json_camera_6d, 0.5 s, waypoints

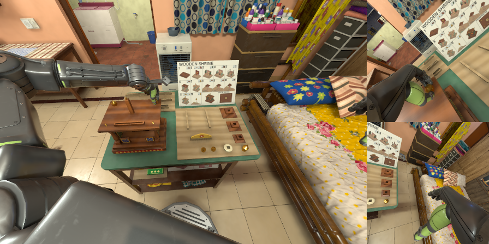R 425 2 303, 0 64 77, 55 -64 54, 96, tips 15 -12 123, 21 106 124, 4 106 125, -13 107 122, -28 104 102. L -145 -113 660, 0 64 77, -4 77 -64, 16, tips 15 -31 124, 23 -62 125, 6 -63 125, -10 -43 56, -22 -42 51. Base. Head 18 50. Camera 1417, 0 -64 -77
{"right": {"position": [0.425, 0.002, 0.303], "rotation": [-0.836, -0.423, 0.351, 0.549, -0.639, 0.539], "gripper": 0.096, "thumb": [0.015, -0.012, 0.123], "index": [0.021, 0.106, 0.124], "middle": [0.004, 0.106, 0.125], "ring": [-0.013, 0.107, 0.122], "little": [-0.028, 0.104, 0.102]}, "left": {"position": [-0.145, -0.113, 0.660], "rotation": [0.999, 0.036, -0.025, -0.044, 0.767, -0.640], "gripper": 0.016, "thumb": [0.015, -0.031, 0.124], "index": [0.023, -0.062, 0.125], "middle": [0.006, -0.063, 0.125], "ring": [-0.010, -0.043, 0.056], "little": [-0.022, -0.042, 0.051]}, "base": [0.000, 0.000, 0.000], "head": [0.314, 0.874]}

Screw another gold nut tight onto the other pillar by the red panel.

{"right": {"position": [0.425, 0.002, 0.304], "rotation": [-0.835, -0.422, 0.352, 0.550, -0.639, 0.538], "gripper": 0.096, "thumb": [0.015, -0.012, 0.123], "index": [0.021, 0.106, 0.124], "middle": [0.004, 0.106, 0.125], "ring": [-0.013, 0.107, 0.122], "little": [-0.028, 0.104, 0.102]}, "left": {"position": [-0.147, -0.111, 0.661], "rotation": [0.728, 0.524, -0.442, -0.686, 0.557, -0.468], "gripper": 0.002, "thumb": [0.016, -0.051, 0.117], "index": [0.022, -0.053, 0.122], "middle": [0.006, -0.052, 0.120], "ring": [-0.010, -0.043, 0.056], "little": [-0.021, -0.042, 0.050]}, "base": [0.000, 0.000, 0.000], "head": [0.314, 0.873]}
